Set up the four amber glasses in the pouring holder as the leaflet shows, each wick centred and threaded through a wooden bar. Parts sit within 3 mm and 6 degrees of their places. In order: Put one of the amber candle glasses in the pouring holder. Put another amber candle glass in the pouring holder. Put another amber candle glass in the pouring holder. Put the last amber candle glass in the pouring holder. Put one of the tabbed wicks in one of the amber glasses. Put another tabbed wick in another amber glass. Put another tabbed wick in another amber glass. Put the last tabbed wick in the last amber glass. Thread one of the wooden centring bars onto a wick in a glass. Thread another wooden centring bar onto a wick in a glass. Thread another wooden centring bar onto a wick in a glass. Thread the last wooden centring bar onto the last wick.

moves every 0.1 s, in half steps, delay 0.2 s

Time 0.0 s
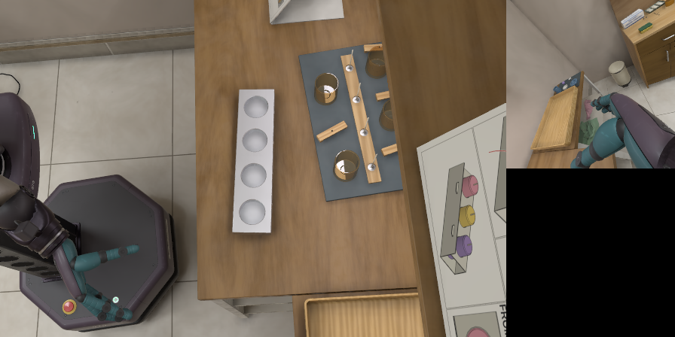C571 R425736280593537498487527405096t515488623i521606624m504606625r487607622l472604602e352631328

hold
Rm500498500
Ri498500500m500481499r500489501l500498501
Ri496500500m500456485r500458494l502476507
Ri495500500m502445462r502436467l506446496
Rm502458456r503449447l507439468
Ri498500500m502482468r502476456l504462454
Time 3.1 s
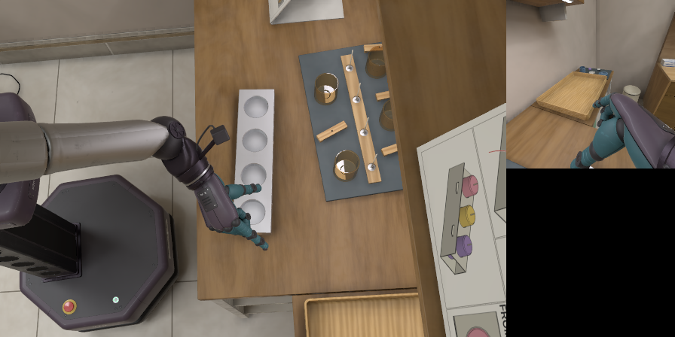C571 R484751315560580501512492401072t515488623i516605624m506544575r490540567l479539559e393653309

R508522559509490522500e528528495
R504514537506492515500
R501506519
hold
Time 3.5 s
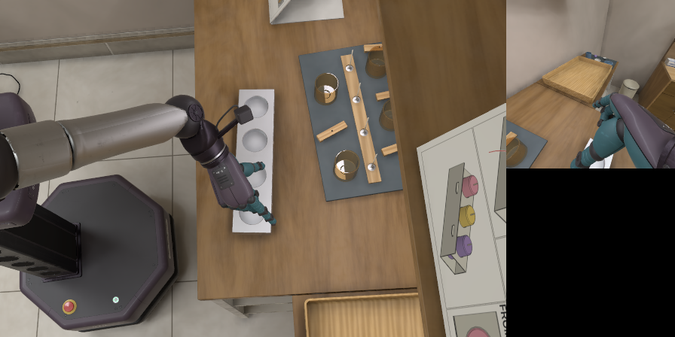C571 R485756326547588508518499402072t515488623i516605624m506544575r490540567l479539559e397658308

R499500503
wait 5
R497498499
R495496498
hold
hold
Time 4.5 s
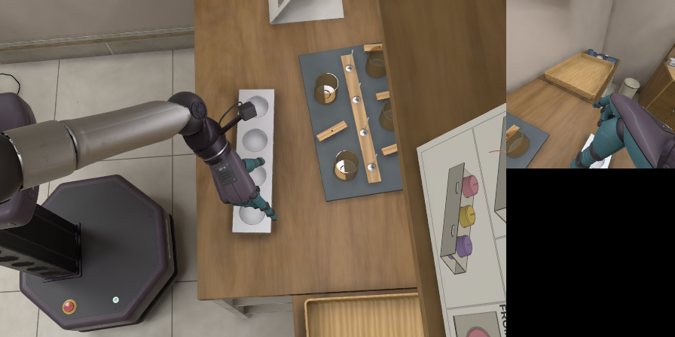C571 R485756327546588509519500402072t515488623i516605624m506544575r490540567l479539559e398658308

hold
hold
B503503499
B510511496
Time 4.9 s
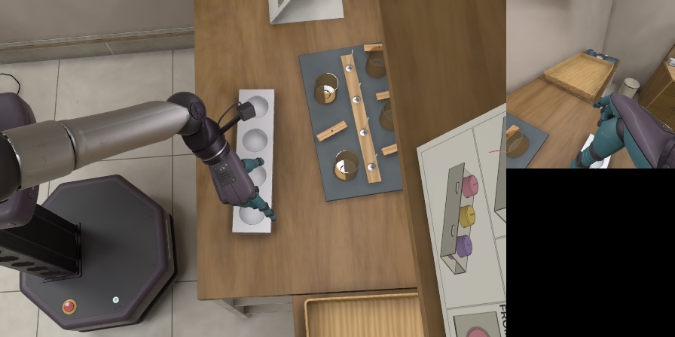C571 R485756327546588509519500402072t515488623i516605624m506544575r490540567l479539559e397658308

R501500502 B520522492
B530533488
B537541485
B541545483
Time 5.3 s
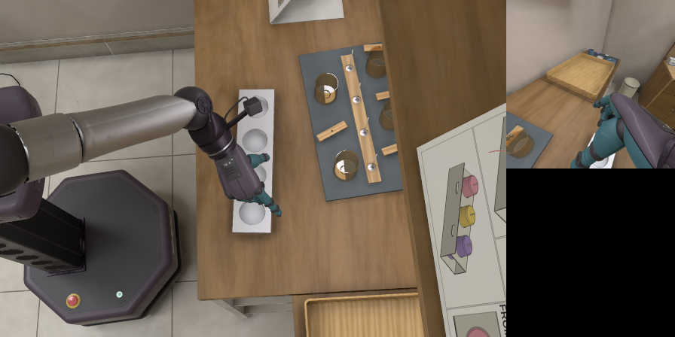C571 R491756332546588508517500401072t515488623i516605624m506544575r490540567l479539559e403658315

B541545483
B539542484
B534537486
B527529488
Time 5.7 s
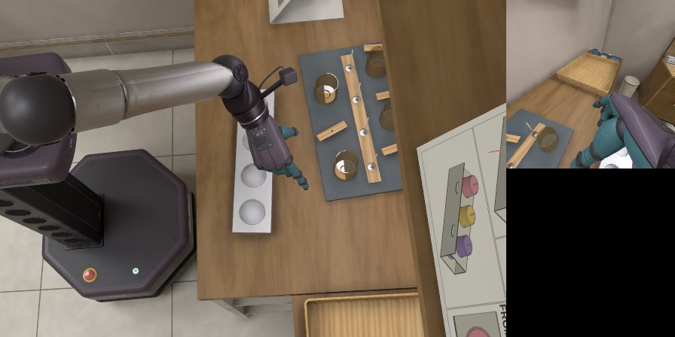C571 R504756344546588506513500401072t515488623i516605624m506544575r490540567l479539559e414658328

B517519492
B507508497
hold
hold
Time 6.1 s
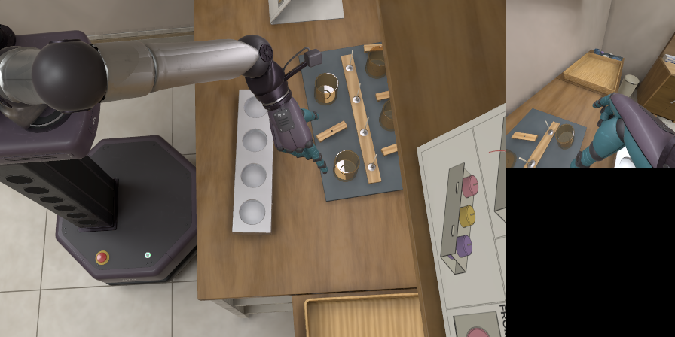C571 R513756351546588504510500400072t515488623i516605624m506544575r490540567l479539559e423658339

hold
hold
hold
hold
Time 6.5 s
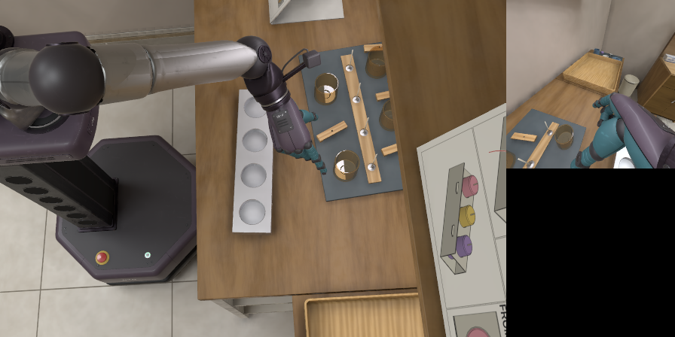C571 R512756350547588504510500401072t515488623i516605624m506544575r490540567l479539559e423658339

hold
R502498499
R506500499
R517524498500508500500
R529550499500516500500t500505501i500495501
